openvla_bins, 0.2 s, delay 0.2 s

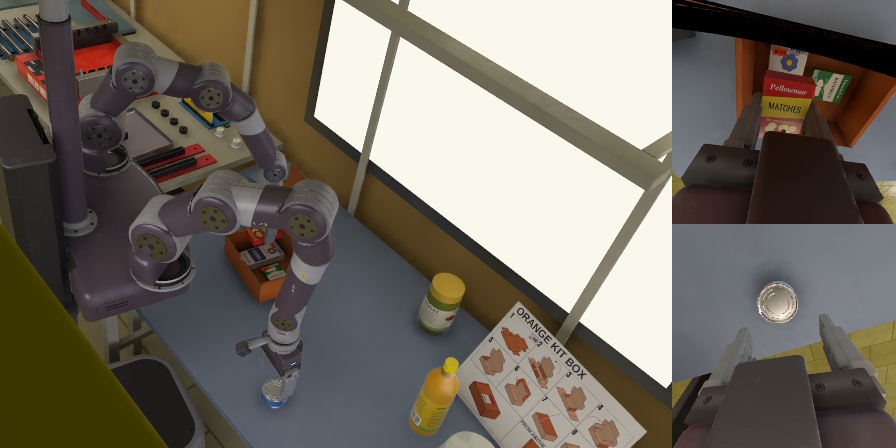R -134 342 1512, -16 74 65, 54 62 -57, 82. L -195 21 1837, -17 74 65, 54 63 -56, 50. Base. Camera 1358, 17 -74 -65

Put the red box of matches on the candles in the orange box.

125 146 147 128 127 129 196 126 141 140 128 129 129 123 128 128 128
